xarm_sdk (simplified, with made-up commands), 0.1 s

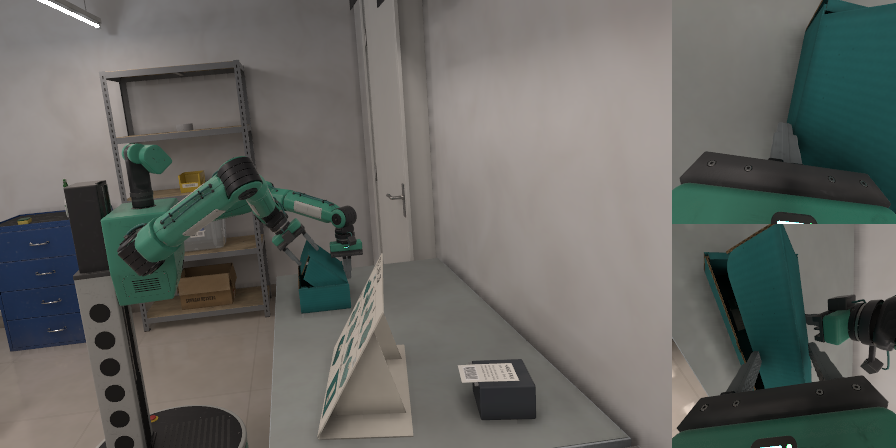R 579 -83 164, 58 -6 -81, 81 -10 58, 70. L 715 -88 73, -1 -1 -100, -99 11 1, 0. Base. Camera 391 -1899 647, 16 97 -21, 98 -18 -9
right.set_servo_cartesian([578.5, -82.7, 164.3, 144.3, -0.6, 83.4])
right.set_gripper_position(537)
left.set_servo_cartesian([715.2, -88.0, 72.6, 179.4, -0.5, -96.6])
left.set_gripper_position(0)
base.move(0.0, 0.0, 0.0)

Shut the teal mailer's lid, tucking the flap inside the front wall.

right.set_servo_cartesian([576.4, -82.6, 147.1, 141.8, -0.5, 83.4])
right.set_gripper_position(445)
left.set_servo_cartesian([715.4, -87.7, 72.0, 179.3, -0.5, -96.6])
